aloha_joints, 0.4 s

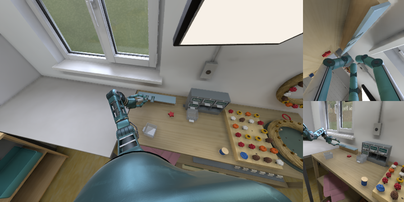R joints -6 38 65 -37 -109 63, 594 -151 119, 19 -94 -30, 36 -22 91, 13, tips 0 -15 153, 13 7 153, -13 7 152. Torso joints 644. Base. Camera 101 -25 732, 59 -21 -78, -33 -94 0
[-0.100, 0.656, 1.135, -0.640, -1.899, 1.108, 0.09, 0.000, -0.015, 0.153, 0.013, 0.007, 0.153, -0.013, 0.007, 0.152, 0.644, 0.000, 0.000, 0.000]

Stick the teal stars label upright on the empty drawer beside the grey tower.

[-0.104, 0.664, 1.125, -0.637, -1.897, 1.115, 0.09, 0.000, -0.015, 0.153, 0.012, 0.007, 0.152, -0.013, 0.007, 0.152, 0.644, 0.000, 0.000, 0.000]
